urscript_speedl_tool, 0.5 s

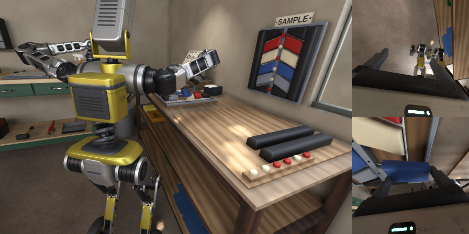R 83 273 1120, -38 91 -17, 52 6 -85, 99. L -493 206 1027, 0 100 0, 98 0 -21, 110. Base. Camera 364, 1 39 92, 100 -3 0

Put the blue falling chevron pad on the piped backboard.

speedl(in_tool([0.023, -0.100, 0.029, 0.11, 0.03, 0.24]), a=5) # right
rq_move(49) # right
speedl(in_tool([0.000, 0.000, 0.000, 0.00, 0.00, 0.00]), a=5) # left
rq_move(0) # left
set_base([0.000, 0.000, 0.000])
